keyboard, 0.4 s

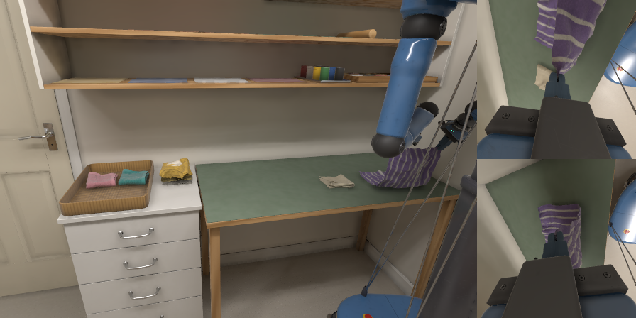R 969 392 1218, -9 88 46, 17 47 -87, 3. L 730 393 1173, -10 88 46, 17 47 -86, 2. Base. Camera 620, 1 36 93, 100 -2 0

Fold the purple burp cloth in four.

R> d4 f23 s21 k2 e1 j2 x3 L> d1 f23 s12 k2 e2 l2 x2
